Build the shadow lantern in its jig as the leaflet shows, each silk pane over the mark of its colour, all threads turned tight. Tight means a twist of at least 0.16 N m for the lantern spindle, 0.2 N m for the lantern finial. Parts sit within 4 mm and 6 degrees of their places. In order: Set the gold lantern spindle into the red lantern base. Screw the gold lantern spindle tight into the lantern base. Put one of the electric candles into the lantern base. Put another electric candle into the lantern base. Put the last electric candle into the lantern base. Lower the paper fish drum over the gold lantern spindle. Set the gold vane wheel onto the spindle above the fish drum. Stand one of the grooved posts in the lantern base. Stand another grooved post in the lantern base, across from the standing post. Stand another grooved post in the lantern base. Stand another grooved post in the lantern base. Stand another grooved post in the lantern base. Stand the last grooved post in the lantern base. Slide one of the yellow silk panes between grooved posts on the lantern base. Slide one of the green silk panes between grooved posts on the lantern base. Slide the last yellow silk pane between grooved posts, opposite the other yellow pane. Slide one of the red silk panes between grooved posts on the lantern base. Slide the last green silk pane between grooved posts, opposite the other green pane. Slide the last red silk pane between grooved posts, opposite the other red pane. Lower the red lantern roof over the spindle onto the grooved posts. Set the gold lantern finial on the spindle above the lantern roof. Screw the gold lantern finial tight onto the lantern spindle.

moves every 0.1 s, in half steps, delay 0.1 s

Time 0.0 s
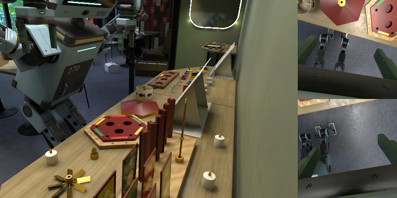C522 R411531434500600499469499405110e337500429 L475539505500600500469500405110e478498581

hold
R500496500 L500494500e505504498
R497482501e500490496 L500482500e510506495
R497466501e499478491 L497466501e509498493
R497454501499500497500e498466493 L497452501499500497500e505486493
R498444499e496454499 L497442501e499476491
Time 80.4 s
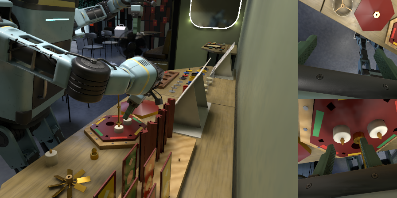C522 R480597451453587515468500405048e462540380 L485524546500600500491500400110e437497599

R450470411508516520500
R427484409505508515500
R413498414
R407506418501496503503
R402510421500490500500
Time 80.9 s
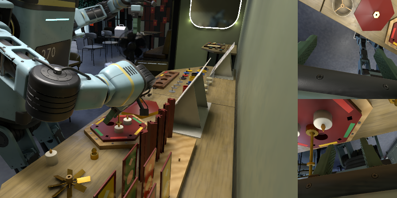C522 R462594427446581522462500408051e447540353 L485524546500600500491500400110e437497599

R402510421499488497500
R402510421499486497500e425482425
R402508419499484497500
R405508422499484497500
R412508427499486497500
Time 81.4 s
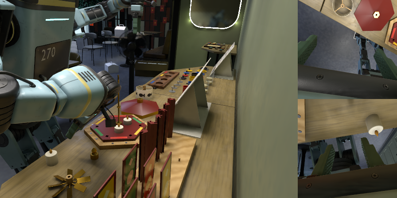C522 R436596405447583515474500403051e426536333 L485524546500600500491500400110e437497599

R434508443501490498500
R456508462500492500500
R479506482
hold
hold
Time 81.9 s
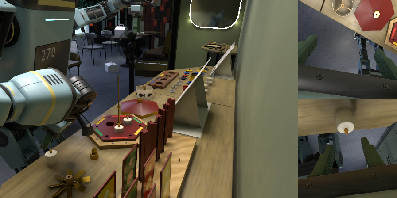C522 R425598396447584511480500402051e415534326 L485524546500600500491500400110e437497599

hold
R503516499
R504532495
R501544496
R501548498
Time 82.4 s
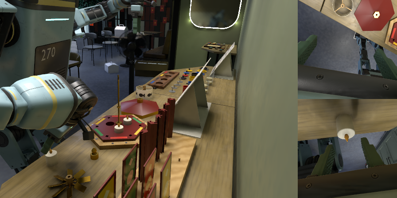C522 R426602396446584511480500402051e416535327 L485524546500600500491500400110e437497599

R500544500
R500534500
R500518500
hold
hold
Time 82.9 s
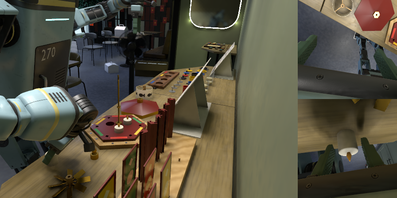C522 R426611396446584511480500402051e416539328 L485524546500600500490500400110e437497599

R500500500500500500460
R500500500500500500460
R500500500500500500460
R500500500500500500490
R500500500500500500490
R500500500500500500490
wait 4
R500486500500498500500
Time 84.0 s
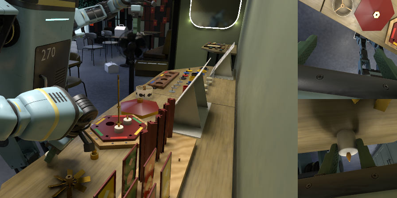C522 R426611396446584511480500402034e416539328 L485524546500600500491500400110e437497599

R503476503500492500500
R508476514500476500500e537498516
R512484524500454500500
R521486536500430500500
R527486542499412502500
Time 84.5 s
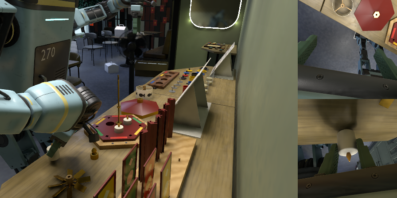C522 R427606398446584501498500400034e423539332 L485524546500600500491500400110e437497599

R531484548499404502500e620508602
R535484549498402499500e629462617
R538484548498402499500e626430630
R539482549497404501500e603426635
R542484554499404502500e577434636
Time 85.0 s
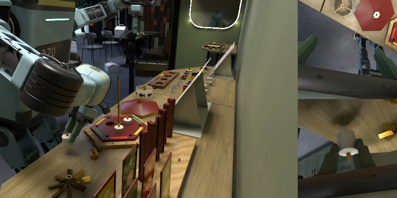C522 R436602413468583455581500442034e460532368 L485524546500600500491500400110e437497599

R545484555500404500500e555440627
R547484558500402500500e535454611
R547486562499402502500e520468595
R548492565502404501500e511468579
R548498567502404501500
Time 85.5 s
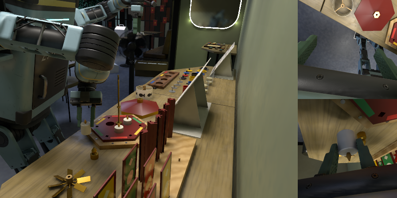C522 R448598429516583446596500529034e469519397 L485524546500600500490500400110e437497599

R546502571501402503500
R544504572501402503500e500472534
R540506570501404503500e499474519
R537506567501412503500
R527508553501432503500
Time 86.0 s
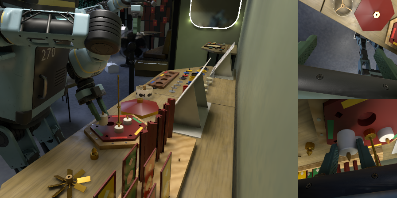C522 R460599448551583479537500593034e469511406 L485524546500600500490500400110e437497599

R517506534502454501500
R507504515500476500500
R502502505
hold
hold
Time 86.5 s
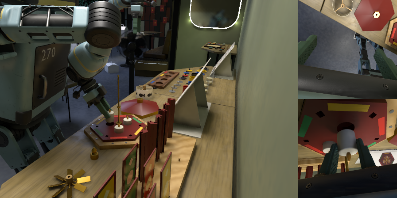C522 R463600454555584495509500600034e469509406 L485524546500600500491500400110e437497599

hold
R500504500
R499508502
R497510501
R500508500
R500510500
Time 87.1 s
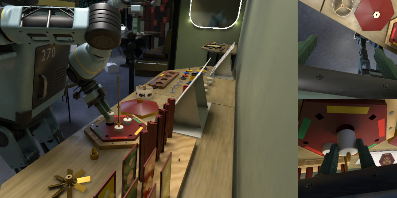C522 R463602455555584495509500600034e469510407 L485524546500600500491500400110e437497599

R500510500
R500510500
R500510500
R498512499
R500512500
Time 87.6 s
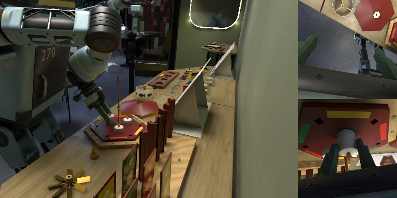C522 R463604454555584495509500600034e469513407 L485524546500600500491500400110e437497599

R500512500
R500512500
R500512500
R500510500
R500508500
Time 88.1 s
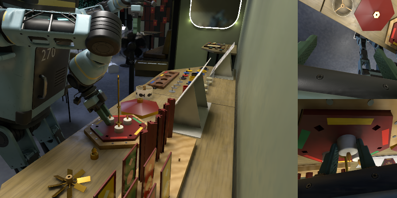C522 R463608454555584495509501600034e469515408 L485524546500600500491500400110e437497599

hold
hold
R500500500500500500514
hold
hold
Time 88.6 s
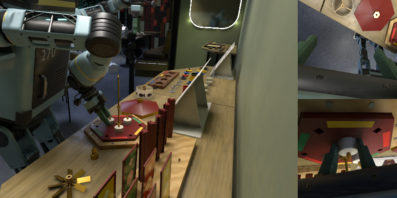C522 R463608454555584495509500600045e469516408 L485524546500600500491500400110e437497599

hold
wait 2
R500478500 L506524502502500507500
R498458499 L512548507501498513500
R500454494500502504500 L518562509502498518500
R503458482501502509500 L518562509501498520492
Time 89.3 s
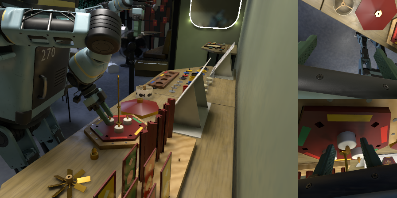C522 R463603454554584495509500600048e469510406 L487530547493600501491500400110e439500598

R505452457502504518500 L513550505501498515500
R506444434503508527500 L507536503501498509477
R510436416505508532500 L509542503502498511500
R513436409505506532500 L512562507502498518470
R516436406505504527500 L516580508501498520500e522516487
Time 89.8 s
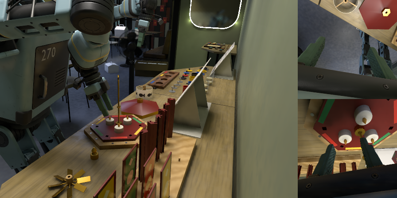C522 R465588439535593495514500599048e462492376 L490544549479598502493500400075e443504596

R518436406504502523500 L516584508501498520470
R515434403503502520500 L512580507502498518500
R510438404501500515500e410488387 L509574503501498515486
R507436402500498511500e403504393 L511572504501498513500
R504436399499498508500 L514580507501498513500
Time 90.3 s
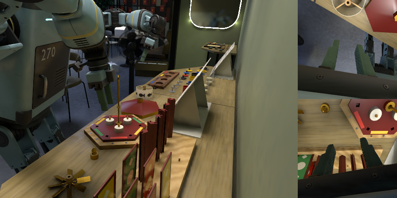C522 R469570413518598498515499599048e438484344 L493565550463593502495500400030e450510592

R503434401499496502500e395520416 L518594509501498515500
R501438400498496495500e393538422 L518604509500498517500
R500438397498496489500 L513584505500498513500
R500436397497496484500 L507556503500498506500e519520477
R496438402496496482500 L504526501
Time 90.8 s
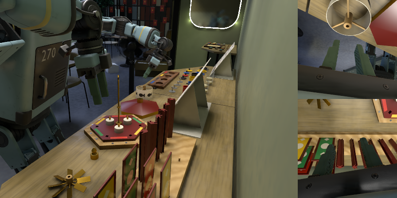C522 R470555388520598499512499599048e415491326 L497588552451587501497500400030e458519585

R495446411496496482500
R498460431497498486500 L499504502502500501500
R501472451497498490500
R503486475
hold
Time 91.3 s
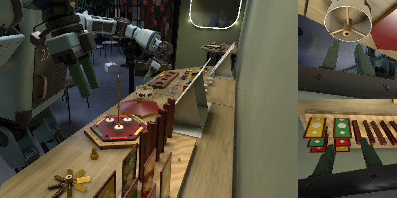C522 R469542366534594498509499600048e392503319 L497591553450587502497500400030e459519583

hold
hold
L497520503
L493540506
L493548506
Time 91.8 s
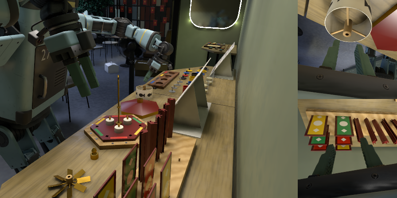C522 R469541366534594497509500600048e392503319 L497592553450587502497500400030e459520584

L497540501
L500526500
hold
hold
L500500500500500500470
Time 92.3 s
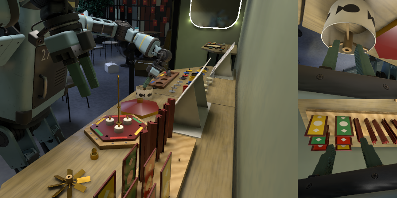C522 R469541366534594497509500600048e392503319 L496601554450587502497500400030e459523582

hold
hold
hold
hold
hold
L499480497
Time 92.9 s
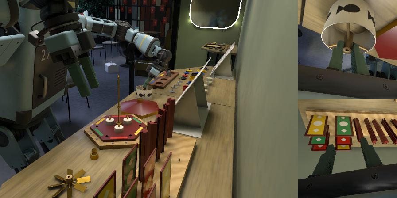C522 R469541366534594497509500600048e392503319 L496601554450587502497500400016e459523582

L498458493500498500500
L496434477500492500500
L491422456500486500500
L485416430499480502500
L480416409499474504500e506468496
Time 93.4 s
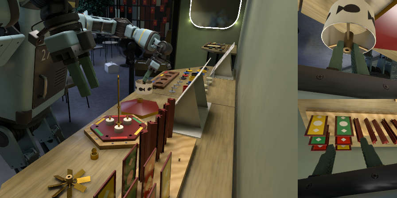C522 R469541366534594497509500600048e392503319 L496588548450587499503500400016e458519585

L478420398499470502500e512468492
L479424396499470502500e513472488
L478428394499468504500e514476484
L479426392497466501500e514472480
L477430391497464501500e515474478
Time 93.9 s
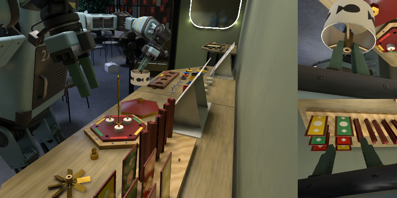C522 R469541366534594497509500600048e392503319 L490565519451586484532500405016e462509581

L477428391497464501500e518470475
L476432393499462502500e519470471
L476430393499462502500e518466468
L478426394498460499500e518458464
L478430394500460500500e517454461
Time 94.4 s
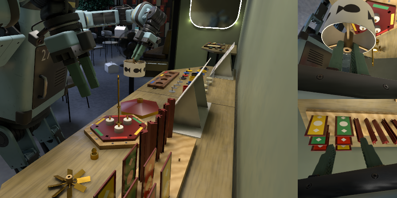C522 R469541366534594497509500600048e392503319 L484548493458586469559500419016e465502575

L478432394501460498500
L477440395501460498500
L479466407500462500500
L484492422500468500500
L490530441500476500500e511486466
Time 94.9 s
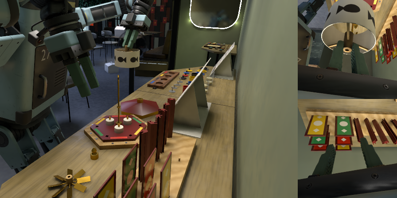C522 R469541366534594497509500600048e392503319 L478532463474586457586500448016e471489560

L494556459500482500500
L496560477501490498500
L498550489
L499530497500498500500
hold
